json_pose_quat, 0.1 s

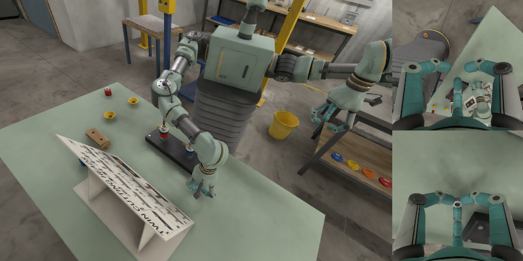R 563 20 14, 0 0 -100, -56 -83 0, 13, tips 0 -15 132, 13 7 132, -13 7 132. L 345 350 314, 0 -1 -100, 76 65 -1, 29, tips 0 22 133, 19 -11 132, -20 -11 132. Base. Camera 924 16 685, -70 -11 -71, -29 95 13
{"right": {"position": [0.563, 0.020, 0.014], "rotation": [0.000, 0.957, -0.291, 0.000], "gripper": 0.013, "thumb": [0.000, -0.015, 0.132], "index": [0.013, 0.007, 0.132], "middle": [-0.013, 0.007, 0.132]}, "left": {"position": [0.345, 0.350, 0.314], "rotation": [0.000, 0.419, 0.908, -0.004], "gripper": 0.029, "thumb": [0.000, 0.022, 0.133], "index": [0.019, -0.011, 0.132], "middle": [-0.020, -0.011, 0.132]}, "base": [0.000, 0.000, 0.000]}

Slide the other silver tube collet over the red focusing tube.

{"right": {"position": [0.562, 0.019, 0.036], "rotation": [0.000, 0.957, -0.292, 0.000], "gripper": 0.000, "thumb": [0.000, -0.010, 0.128], "index": [0.004, 0.003, 0.126], "middle": [-0.004, 0.003, 0.126]}, "left": {"position": [0.344, 0.350, 0.315], "rotation": [0.000, 0.419, 0.908, -0.003]}}
